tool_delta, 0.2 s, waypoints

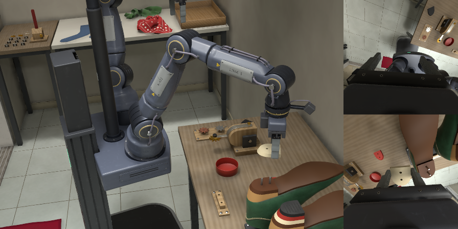R 258 730 1026, 0 100 1, -18 1 -98, 56. L -9 526 1723, 0 100 0, 35 0 -94, 110. Base. Camera 990, -3 50 86, 100 7 0

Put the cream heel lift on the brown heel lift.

R493549501499499482490 L500500500 B500500500
